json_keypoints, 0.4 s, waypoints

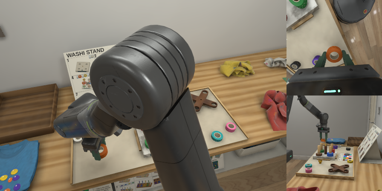R 438 255 111, 0 1 -100, -92 40 1, 50. Base. Camera 19 176 741, 72 -16 -68, -25 -97 -3
{"arm": {"points": [438.5, 253.3, 231.0, 470.2, 240.8, 110.7, 405.8, 268.6, 111.3]}, "base": [0.0, 0.0, 0.000]}

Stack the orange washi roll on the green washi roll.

{"arm": {"points": [452.9, 98.8, 277.3, 481.2, 83.5, 157.3, 424.7, 114.4, 157.4]}, "base": [0.0, 0.1, 0.000]}
